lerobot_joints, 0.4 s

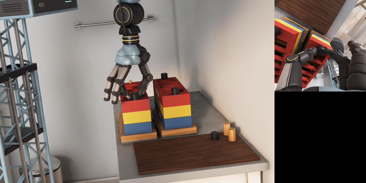R joints 5 54 -2 127 4 -1 119, 511 -66 180, -2 -3 -100, -64 -77 3, 20, tips 0 -21 174, 30 96 176, 0 22 176, -30 96 175. Torso joints 819. Base. Camera 1041 -1423 537, -35 91 -24, 94 33 -9
{"j1.pos": 5.5, "j2.pos": 54.0, "j3.pos": -2.0, "j4.pos": 127.4, "j5.pos": 3.9, "j6.pos": -0.6, "j7.pos": 119.3, "grip.pos": 13, "thumb_x.pos": 0.0, "thumb_y.pos": -21.2, "thumb_z.pos": 173.9, "index_x.pos": 30.3, "index_y.pos": 95.9, "index_z.pos": 175.6, "middle_x.pos": 0.0, "middle_y.pos": 22.2, "middle_z.pos": 176.4, "ring_x.pos": -30.3, "ring_y.pos": 95.8, "ring_z.pos": 175.4, "t1.pos": 819.1, "forward.pos": 0.0, "left.pos": 0.0, "turn_left.pos": 0.0}

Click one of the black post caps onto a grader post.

{"j1.pos": 5.8, "j2.pos": 53.3, "j3.pos": -1.9, "j4.pos": 127.9, "j5.pos": 4.1, "j6.pos": -0.2, "j7.pos": 119.0, "grip.pos": 3, "thumb_x.pos": 0.0, "thumb_y.pos": 4.1, "thumb_z.pos": 162.8, "index_x.pos": 30.3, "index_y.pos": 95.8, "index_z.pos": 175.8, "middle_x.pos": 0.0, "middle_y.pos": -19.6, "middle_z.pos": 155.6, "ring_x.pos": -30.3, "ring_y.pos": 95.4, "ring_z.pos": 175.6, "t1.pos": 818.2, "forward.pos": 0.1, "left.pos": 0.0, "turn_left.pos": 0.0}
